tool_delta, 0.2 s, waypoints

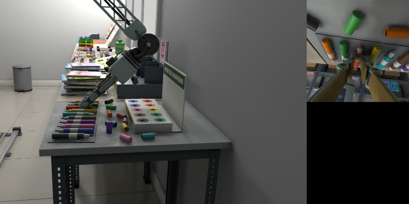R -253 353 1195, -70 71 -8, 12 0 -99, 16. Base. Camera 388, 1 27 96, 100 -4 0

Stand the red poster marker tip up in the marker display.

R494500492500505501484 B500500500
